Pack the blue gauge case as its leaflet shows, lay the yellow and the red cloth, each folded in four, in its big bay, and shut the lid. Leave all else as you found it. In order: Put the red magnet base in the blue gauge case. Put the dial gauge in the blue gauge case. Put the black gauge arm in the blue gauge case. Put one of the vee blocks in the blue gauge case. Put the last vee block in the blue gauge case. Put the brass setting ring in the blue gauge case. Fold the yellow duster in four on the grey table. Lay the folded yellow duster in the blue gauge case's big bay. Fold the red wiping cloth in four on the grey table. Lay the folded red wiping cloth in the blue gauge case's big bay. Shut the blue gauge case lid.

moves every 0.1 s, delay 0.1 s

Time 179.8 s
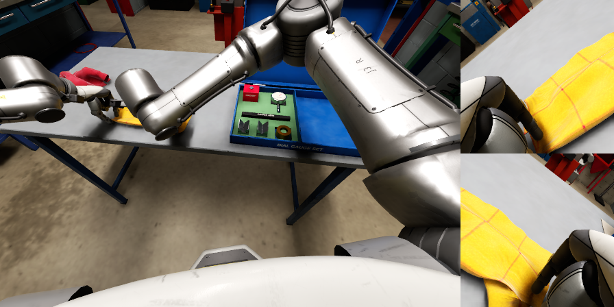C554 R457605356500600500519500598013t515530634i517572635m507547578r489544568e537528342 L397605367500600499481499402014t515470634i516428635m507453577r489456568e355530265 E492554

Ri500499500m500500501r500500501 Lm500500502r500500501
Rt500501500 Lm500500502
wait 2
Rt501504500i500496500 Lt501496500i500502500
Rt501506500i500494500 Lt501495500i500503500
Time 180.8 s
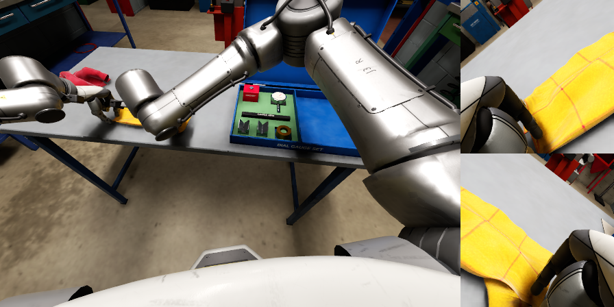C554 R457606356500600500519500598006t516535634i517566636m507547580r489543571e537528342 L397606367500600499481499402009t516466634i517429635m507453580r489457571e355530265 E492554

Rt501505500i500494500 Lt501496500i500504500
Rt501505500i500494500 Lt501496500i500504500
Rt501505500i501494500 Li500504500
Rt501505500i501493499 Lt500497500i500504500
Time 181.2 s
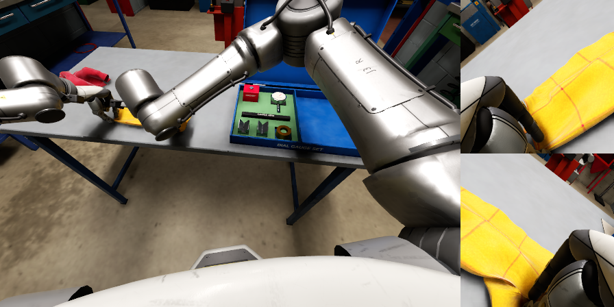C554 R457606356500600500519500598000t517540635i517559636m507547580r489543571e537528342 L397606367500600499481499402002t517461634i517434635m507453580r489457571e355530265 E492554

Rt501505500i501493498 Lt500497500i500504500
Rt501506500 Lt501496500i501504500
Rt501510497i501490497m500500499 Lt501496500i501504500
Rt503527490i504476490m500500497r500500497 Lt501496500i501504500
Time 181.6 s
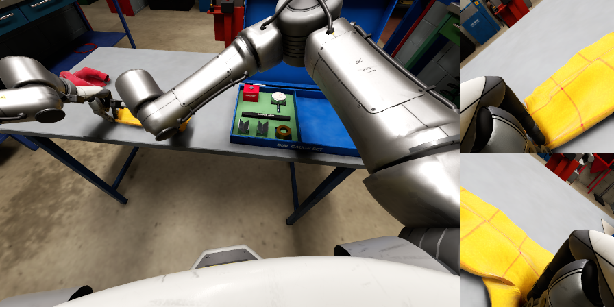C554 R457606356500600500519500598000t517540636i518556636m507547580r489543571e537528342 L397605367500600499481499402000t517457634i518439635m507453580r489457571e355530265 E492554

Rt505540481i507465480m500500496 Lt500496500i500505500
Rt506543478i508462477r500500497 Lt501495500i500506500
Rt506543478m500500497r500500497 Lt501494500i501507499
Rt506543479m500500497r500500497 Lt501493499
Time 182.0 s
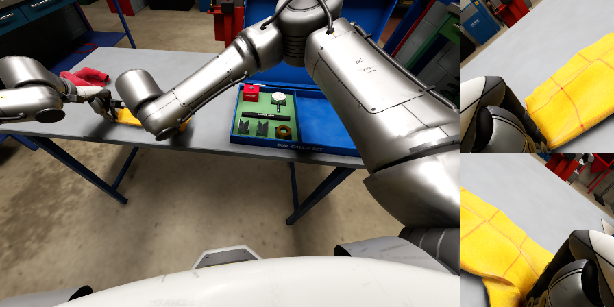C554 R457606356500600500519500598000t517540636i518555636m507547576r489543568e537528342 L397605367500600499481499402000t517457636i517442636m507453580r489457571e354530265 E492554

Rt506543479m500500497r500500497 Lt502482494i503517494m500500499r500500498
Rt506543479m500500497r500501497 Lt504469486i506531486m500500496r500500497
Rt506542479m500500497r500501497 Lt505459478i508541477r500500497
Rt506542479m500500497r500501497 Lt505459479m500500497r500500497
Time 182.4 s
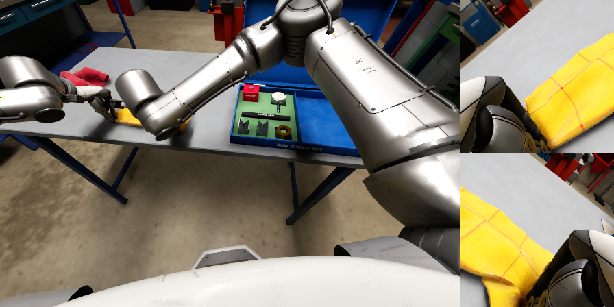C554 R457606356500600500519500598000t517540636i518555636m507547572r489544563e537528342 L397605367500600499481499402000t517457636i518442636m507453577r489457569e355530265 E492554

Rt506542479m500500497r500501498 L501500499t505459479m500500497r500500497
R501500499t506542479m500501498 Lt505459479m500500497r500500497
Rt506543479m500501498r500502499 L501501499t505459479m500500497r500499497
R501501499t506543479m500501499 Lt505459479m500500497r500499497
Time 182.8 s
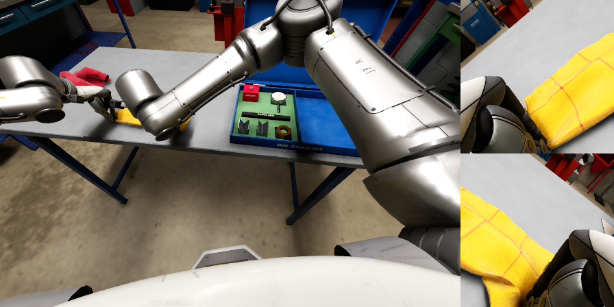C554 R457606356500600500519500598000t517540636i518555636m507548569r489545561e537528342 L397605367500600499481499402000t517456636i518442636m507453573r489457565e354530265 E492554

Rt506542479m500501499 L502502499t505459479m500500497r500499497
Rt506542479 Lt505459479m500500497r500499497
R500500500t506542479 Lt505459479m500499497
Rt506542479 Lt505459479r500499499
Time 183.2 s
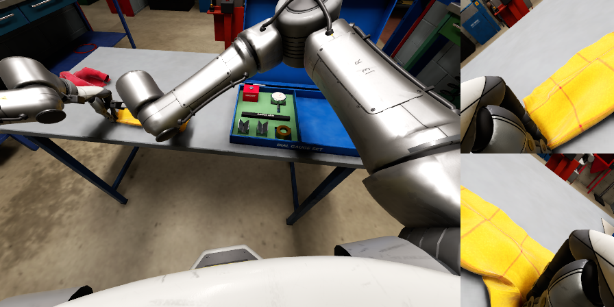C554 R456606356500600500519500598000t517540636i518555636m507549568r489547560e537529342 L397606367500600500481500402000t517456636i518442636m507453569r489455561e354530265 E492554

R501500499t506542479 Lt505459479r500498499
Rt506542479 Lt505459479
Rt506542479 Lt505459479
Rt506542479 Lt505459479
Rt506542479 Lt505459479
Rt506542479 Lt505459479
Rt506542479 Lt505459479
Rt506542479 Lt505459479
Rt506542479 Lt505459479
Rt506542479 Lt505459479
Rt506542479 Lt505459479
R501497499t506542479e498496499 L500499499t505459479
R501493498t506542479 L500495497t505459479
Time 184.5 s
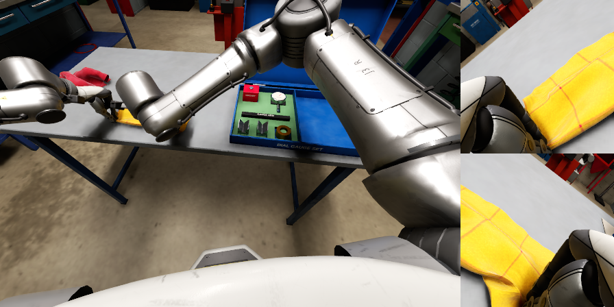C554 R456606356500600500519500598000t517540636i518555636m507549568r489547560e536529342 L397606367500600500481500402000t517456636i518442636m507452568r489453560e354530265 E492554

R500486495t506542479 L500488495t505459479
R500477492t506542479 L500478493t505459479
R500470489t506542479 L500470488t505459479
R501468486500499500500t506542479 L500468484500499500500t505459479
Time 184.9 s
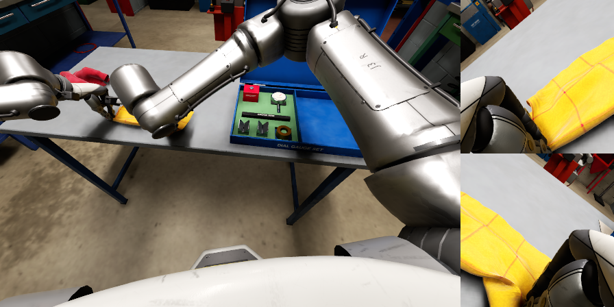C554 R456601354500600500519500598000t517541636i518555636m507549568r489547560e537525341 L397601365500600499481499402000t517456636i518442636m507452568r489453560e354528262 E492554

R501468482500498500500t506542479 L500468479500498500500t505459479
R501468479500497500500t506542479e499476493 L499467474500497500500t505459479
R500468476500497499500t506542479e499476493 L498468470500497501500t505459479
R500468475500497499500t506542479e498480493 L499468469500497500500t505459479
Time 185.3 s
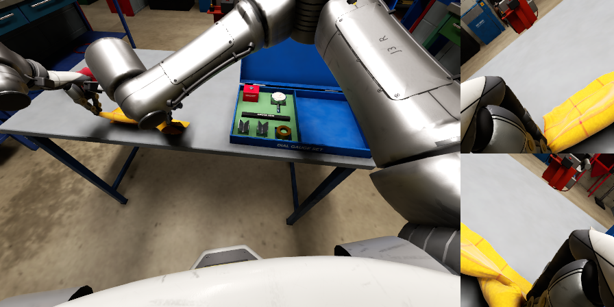C554 R456587347500600500516500599000t517541636i518555636m507549568r489547560e538515339 L396588356500600500484500401000t517456636i518442636m507452568r489453560e353521252 E492554

R500474473500497500500t506542479e497484493 L499474468500497500500t505459479
R500484470499497500500t506542479e494488494 L498484466499497500500t505459479
R499496468t506542479 L498495464t505459479
R497508466t506542479 L497508464t505459479
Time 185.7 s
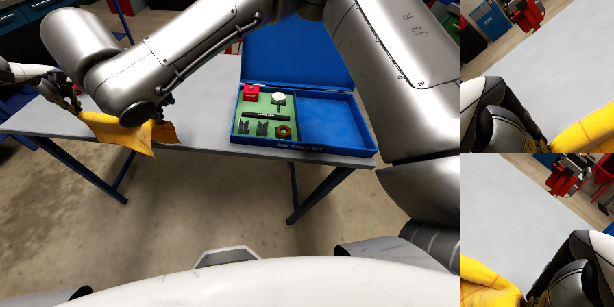C554 R456577335500600500512500599000t517540636i518555636m507549568r489547560e536507336 L395577343500600501488501401000t517456636i518442636m507452568r489453560e352517238 E492554

R497520469t506542479 L497519469t505459479
R498527477t506542479 L498527477t505459479
R500532486500500500500t506542479 L500532486t505459479
R501534493t506542479 L501534493t505459479
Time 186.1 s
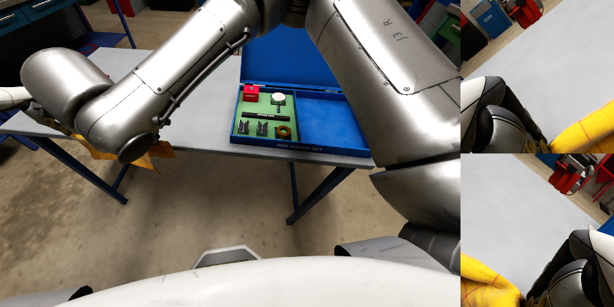C554 R455584323500600500512500599000t517540636i518555636m507549568r489547560e529511335 L394584330500600500489500401000t517456636i518442636m507452568r489453560e352517226 E492554

R501529497t506542479 L501529496t505459479
R501520498t506542479 L501520498t505459479
R501511498t506542479 L501511498t505459479
R501504498t506542479 Lt505459479
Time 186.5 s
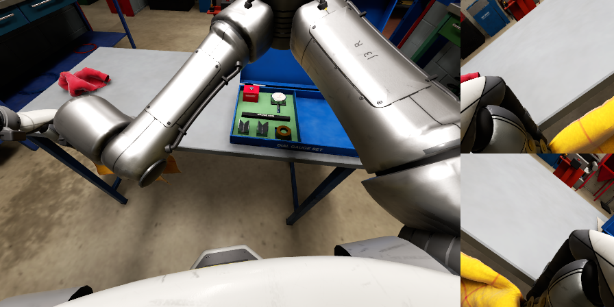C554 R454597321500600500511500599000t517540636i518555636m507549568r489547560e525518336 L394597328500600500488500401000t517456636i518442636m507452568r489453560e352519227 E492554

Rt506542479 Lt505459479
Rt506542479 Lt505459479
Rt506542479 Lt505459479
Rt506542479 Lt505459479
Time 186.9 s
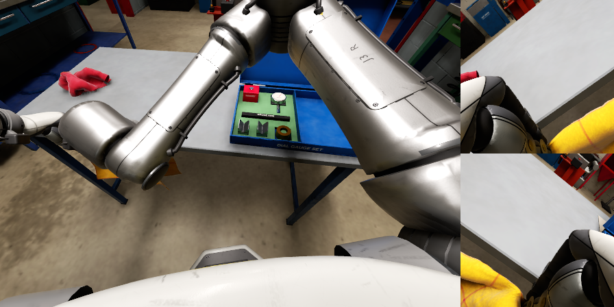C554 R454598321500600500511500599000t517540636i518555636m507549568r489547560e525519336 L394598328500600500489500401000t517456636i518442636m507452568r489453560e351520228 E492554

Rt506542479 Lt505459479
Rt506542479 L500499500t505459479
Rt506542479 Lt505459479
Rt506542479 Lt505459479
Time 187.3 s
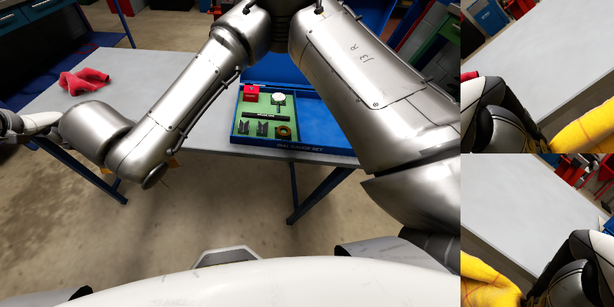C554 R454598321500600500511500599000t517541636i518555636m507549568r489547560e525519336 L393598328500600500489500401000t517456636i518442636m507452568r489453560e351520228 E492554

Rt506542479 Lt505459479
Rt506542479 Lt505459479
Rt506542479 Lt505459479
Rt506542479 Lt505459479
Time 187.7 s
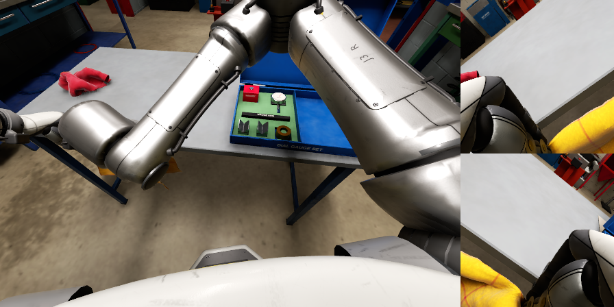C554 R454598321500600500511500599000t517541636i518555636m507549568r489547560e525519336 L393598328500600500489500401000t517456636i518442636m507452568r489453560e351520228 E492554

Rt506542479 Lt505459479
Rt506542479 Lt505459479
Rt506542479 Lt505459479
Rt506542479 Lt505459479
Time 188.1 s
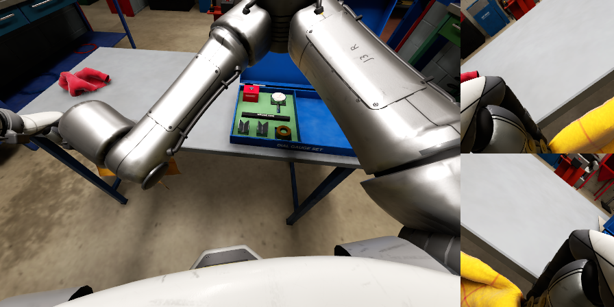C554 R454598321500600500511500599000t517541636i518555636m507549568r489547560e525519336 L393598328500600500489500401000t517456636i518442636m507452568r489453560e351520228 E492554

Rt506542479 Lt505459479
R501500500t506542479 L501499500t505459479
R502501503t506542479 L501500503t505459479
R502502507t506542479 L502502507t505459479
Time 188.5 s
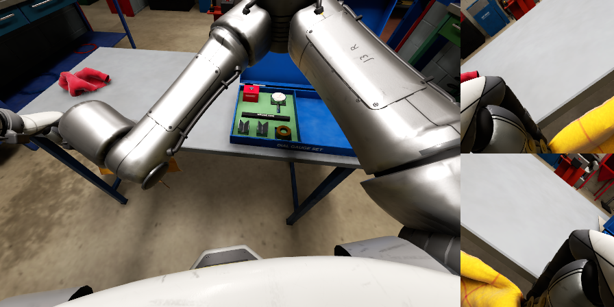C554 R454598321500600500511500599000t517541636i518555636m507549568r489547560e525519336 L393598328500600500489500401000t517456636i518442636m507452568r489453560e351520228 E492554

R503505512t506542479 L503505512t505459479
R503508517t506542479e508504504 L504507517t505459479
R504509521t506542479 L504508521t505459479
R504508523t506542479 L504507523t505459479e500506527
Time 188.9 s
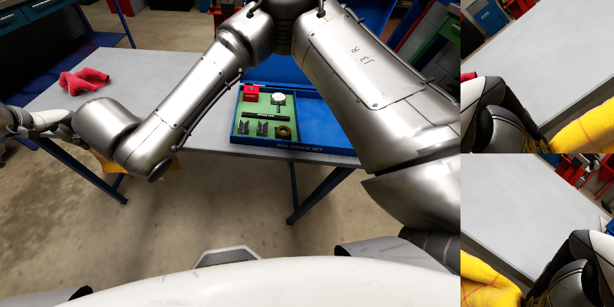C554 R455600327500600500511500599000t517541636i518555636m507549568r489547560e528521338 L394601333500600500488500401000t517456636i518442636m507452568r489453560e351522234 E492554

R505505525t506542479 L504505525t505459479
R505503527t506542479i508461477 L505502526t505459479
R505502528t506542479 L505501527t505459479
R504501528t506542479 L504500528t505459479
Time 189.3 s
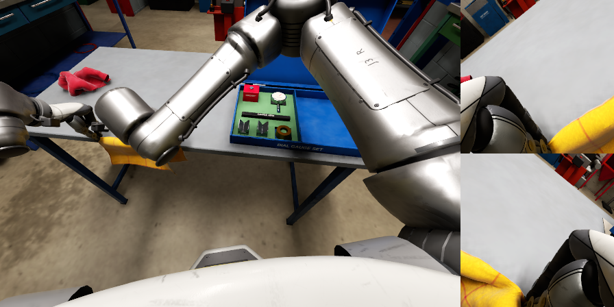C554 R456603338500600500511500599000t517540636i518555636m507549568r489547560e533523340 L395603344500600499488499401000t517456636i518442636m507452568r489453560e351524246 E492554

R504500529500500501500t506542479e511501503 L504500529t505459479
R505500529499500501500t506542479 L505500529500500501500t505459479
R505500530498500501500t506542479 L505500530498500501500t505459479
R506501531497500501500t506542479 L505500531497500501500t505459479
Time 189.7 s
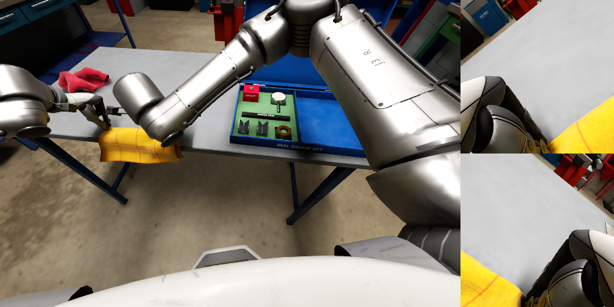C554 R458604350500600499511501599000t517540636i518555636m507549568r489547560e538524341 L397604357500600499488499401000t517456636i518442636m507452568r489453560e353527258 E492554

R505501531496500501500t506542479 L505500531497500501500t505459479
R505500531496500501500t506542479 L505500531496500501500t505459479e515501536
R505500531497500501500t506542479 L504499531496500501500t505459479e516499534
R505500531497500501500t506542479 L505499531497500501500t505459479e517501533
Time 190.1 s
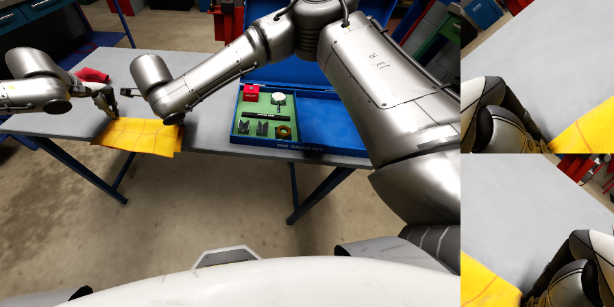C554 R459605364499600492511508599000t517541636i518555636m507549568r489547560e543526343 L398605371499600493488493401000t517456636i518442636m507452568r489453560e358528272 E492554

R505500531496500501500t506542479 L505500531497499501500t505459479
R505499531496500501500t506542479 L505500531497499501500t505459479
R505500529497500501500t506542479e498506501 L504500529497500501500t505459479
R504500526498500501500t506542479e496504500 L504499526497500501500t505459479
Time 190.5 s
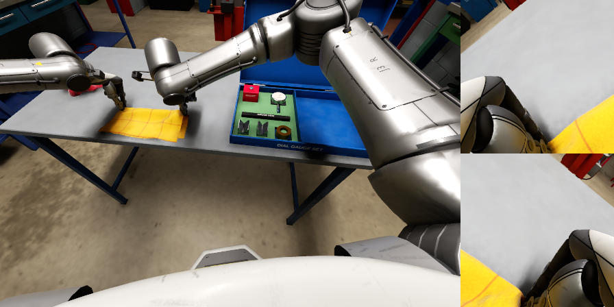C554 R461605378499599486511514598000t517541636i518555636m507549568r489547560e545529343 L400605384499599487489487401000t517456636i518442636m507452568r489453560e365529286 E492554

R503499518499500501500t506542479 L504498519498500501500t505459479
R503499511499500500500t506542479 L503499511t505459479
R502499504t506542479 Lt505459479
Rt506542479 L501499500t505459479
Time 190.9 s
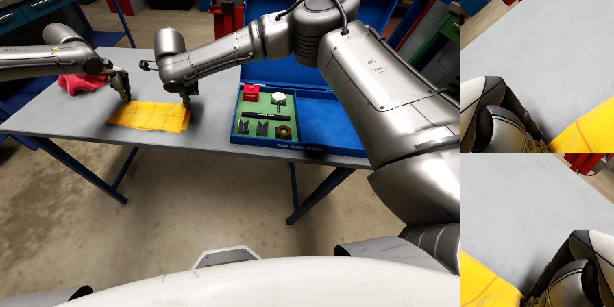C554 R462605386498598483511518598000t517541636i518555636m507549568r489547560e544529343 L401605393498599483489483402000t517456636i518442636m507452568r489453560e371530294 E492554

Rt506542479 Lt505459479
Rt506542479 Lt505459479
Rt506542479 Lt505459479
Rt506542479 Lt505459479
Rt506542479 L501499498t505459479
Rt506542479 Lt505459479
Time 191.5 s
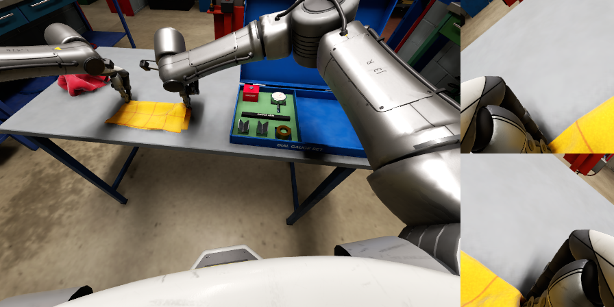C554 R462605386498598483511517598000t517541636i518555636m507549568r489547560e544530343 L401605394498599483489483402000t517456636i518442636m507452568r489453560e372530294 E492554

Rt506542479 Lt505459479
Rt506542479 Lt505459479
Rt506542479 L501499499499500500500t505459479
Rt506542479 Lt505459479
Rt505537483i507467482m500500501r500499501 Lt505465482i507534482m500500501r500501501
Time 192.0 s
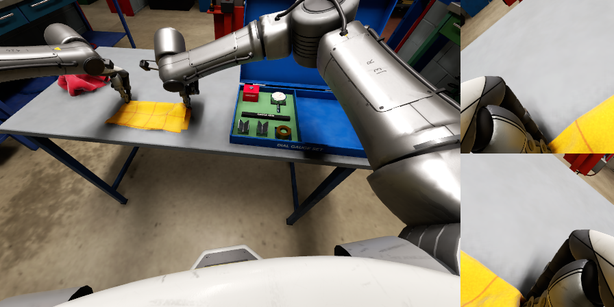C554 R462605386498598483511517598000t517541636i518555636m507549568r489547560e544530343 L401605393498599483489483402000t517456636i518442636m507452568r489453560e372530294 E492554

Rt502516493i502489495m500499506r500498505 Lt501486492i503514493m500501506r500502505
Rt499494498i499513501m500498509r500497508 Lt498509498i499491499r500504508
Rt498487499i498519500m500500507r500500507 Lt498515499i498482500m500501509r500502508
Rt497485499i497520499m500500506r500499506 Lt497518500i498482500m500502505r500501506
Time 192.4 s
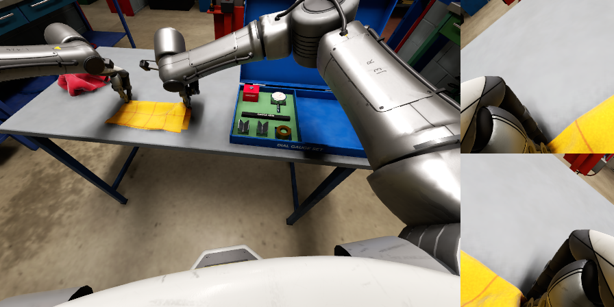C554 R462605386498598483511517598000t517540635i518557636m507547573r489544565e544530343 L401605393498598483489482402000t517457634i518441635m507453573r489456565e372530295 E492554

Rt499491500i499509499m500500502 Lt498510500i499491500m500501504
Rm500500502 Lt500503500i500499499m500499502
Ri500499500m500500502 Lt500499500i500502500m500499502
hold
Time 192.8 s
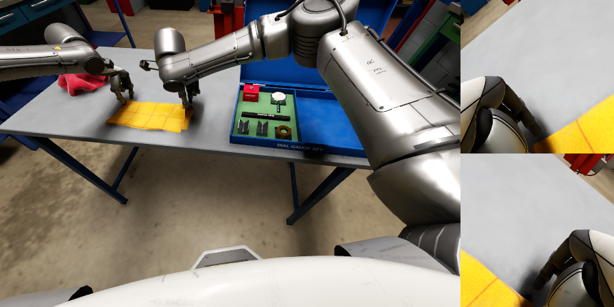C554 R462605386498598483511517598018t515527634i516575635m507547579r489543571e544530343 L401605393498598483489482402018t515473634i516425635m507454579r489457571e372530294 E492554

Rt500501500
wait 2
R501496500t500496500i500503500 L501495499t500503500i500497500
R501491500t499493500i500506500 L501491499t499506500i500494500
R501484499t499493500i500506500 L501485498t499507500i500493500
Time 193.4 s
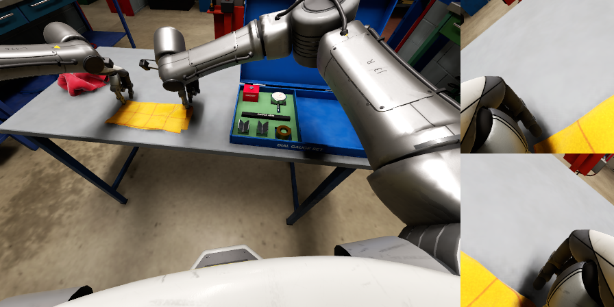C554 R462604387498598483511517598020t514526634i516576635m507547580r489543571e544529343 L401604393498598483489482402019t515474634i517425636m507453580r489457571e372530294 E492554

R501480498 L501479498
R499477497500497500500 L503475498501503500500e503489501
R495477495501493500500 L507476498501507500500
R491482492502488499500 L510482497501512500500
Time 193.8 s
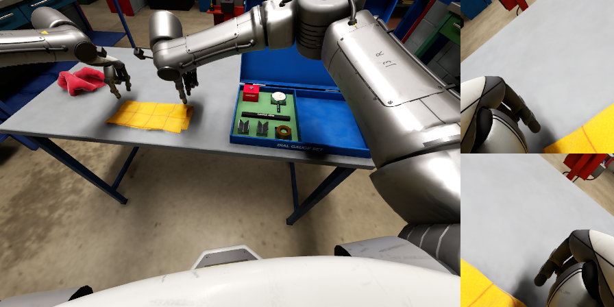C554 R461596386499599483508517598028t514520634i516581635m507547580r489543571e545525342 L401596393498599484486483402028t514480634i516419636m507453580r489457571e371526293 E492554

R487489489502483498500 L512489496502517500500
R482495486503478498500e493498499 L515495495502522499500
R479499484503475498500e493500499 L518498494502526498500
R479500483504474498500e494501499 L519500494502527498500
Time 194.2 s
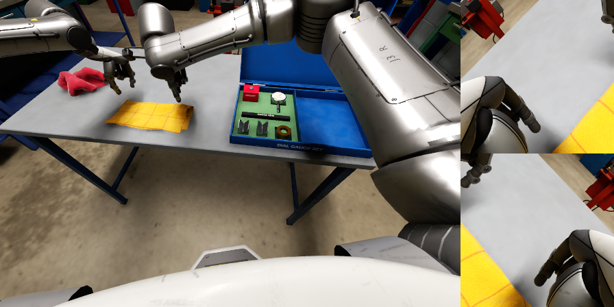C554 R454592381506599488481513597028t514520634i516581635m507547580r489543571e544522342 L407592392494599487459486410028t514480634i516419636m507453580r489457571e371525292 E492554

R480501484504473499500 L519501494502527498500
R480501483504473499500 L519500494502527498500
R480501483504473499500 L518500494502527498500
R479501483504473500500 L517501494502527498500
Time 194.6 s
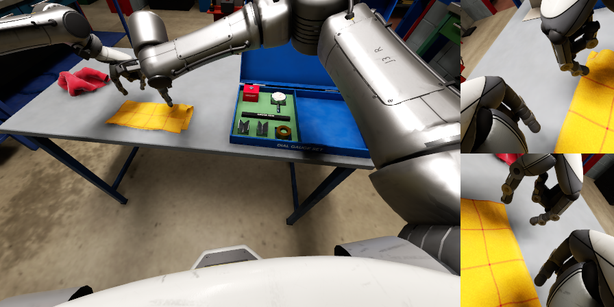C554 R445593375512599498444509582028t514520634i516581635m507547580r489543571e542523341 L414593390493600493426490433028t514480634i516419636m507453580r489457571e372529294 E492554

R480501483504474501500e495504500 L518501494501527498500
R481501483504474501500 L518500494501527497500
R481500483504474501500 L519500494500527497500e517510517
R481502484504474502500 L518501494500527498500
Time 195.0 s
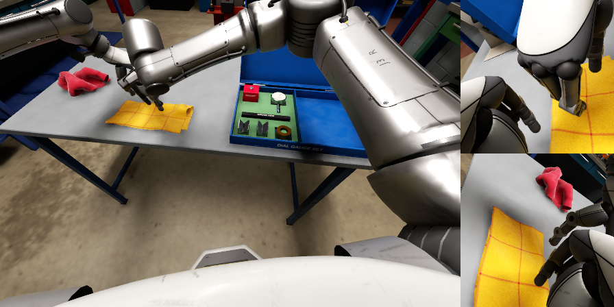C554 R436594368511599509416505554028t514520634i516581635m507547580r489543571e540524341 L422594388495600498405495468028t514480634i516419636m507453580r489457571e375535299 E492554

R482503485503476502500 L518501495500526498500
R486506488502481502500 L516503495500524497500
R490508491502485502500 L513505496500521498500
R495509494501491501500 L510508496500515499500
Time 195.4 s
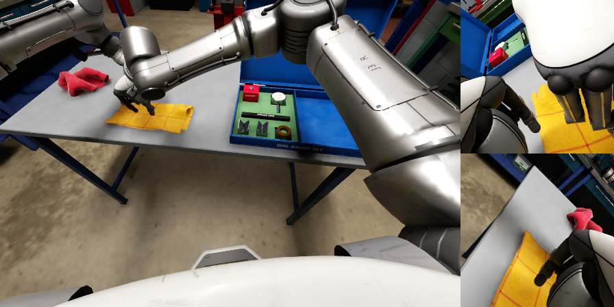C554 R428596363505599516403501524028t514520634i516581635m507547580r489543571e537527341 L429595386499600500400499506028t514480634i516419636m507453580r489457571e382539306 E492554

R498508496500496501500 L508509497500509499500
R500505498 L504508498500505500500
R501502499 L502505499
R502500499500500500500 L501502499
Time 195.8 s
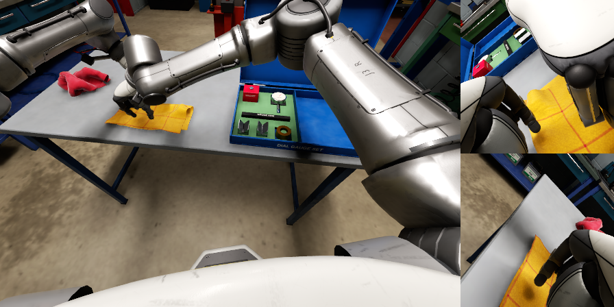C554 R427599362503599517402500518028t514520634i516581635m507547580r489543571e537530342 L431599385500600500402500519028t514480634i516419636m507453580r489457571e386542309 E492554

hold
R501499499
hold
R501500499 L501500499
R502503500500499500500 L501503499500499500500
R502507500500498500500 L500507500500497500500
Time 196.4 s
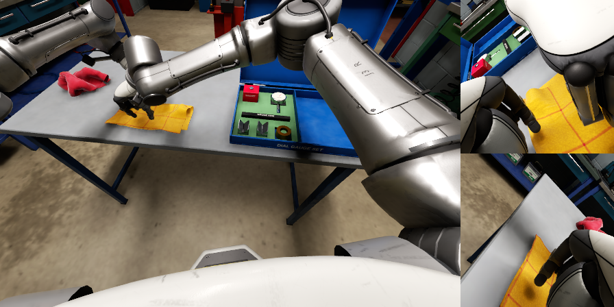C554 R427600362503599517402500518028t514520634i516581635m507547580r489543571e537530342 L431600385500600500402500518028t514480634i516419636m507453580r489457571e386543310 E492554

R502512500501497500500 L499512501500496500500e502505503
R502515501501497501500 L499515501500497500500
R502514501500498501500 L500513501500498500500
R501511499500499500500 L501510500
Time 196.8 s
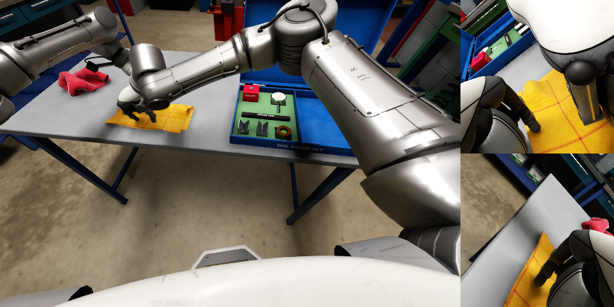C554 R427605363502598518401500514028t514520634i516581635m507547580r489543571e537534342 L431605386500600500401500514028t514480634i516419636m507453580r489457571e386545310 E492554

R501506499 L501506499
R501504499 L501504498
hold
Ri500501501
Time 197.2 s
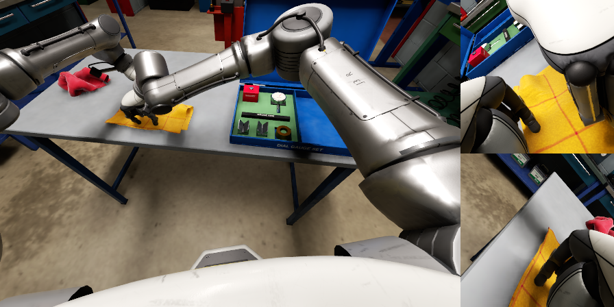C554 R427608363502598518401500513028t514520634i516581635m507547580r489543571e537536343 L430608387500600500401500513028t514480634i516419635m507453580r489457571e386547310 E492554

Li500499500
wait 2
Rt501503500i500497500 Lt500497500i500502500
Rt501505500i500494500 Lt501495500i500504500
hold
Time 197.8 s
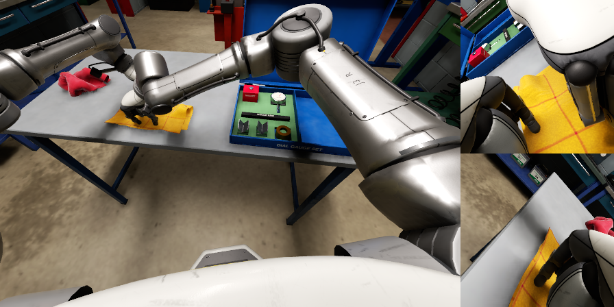C554 R427608363502598518401500513027t514520634i516580636m507547580r489543571e536537343 L430608387500600500401500513027t514479634i516419635m507453580r489457571e386547310 E492554

Rt501504500i500494500 Lt501496500i500504500
Rt501504500i500493500 Lt500496500i500504500
Ri500493499 Li500504500
Rt501504500i501492499 Lt500496500i500504500
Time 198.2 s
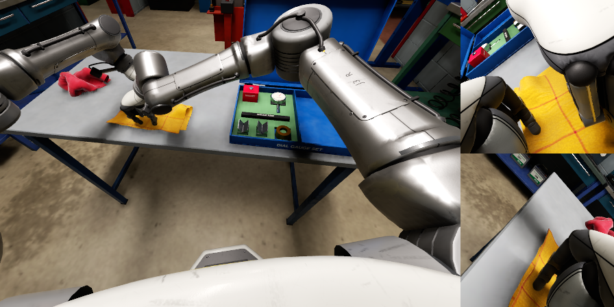C554 R427608363502598518401500513021t514524634i516574636m507547580r489543571e536537343 L430608387500600500401500513021t514475634i516422635m507453580r489457571e386547310 E492554

Rt501505500i501493500 Lt500496500i500504500
Lt500496500i500505500
Rt501505500i501495500 Lt501496500
Rt501505500i501493500 Lt501496500i501505500
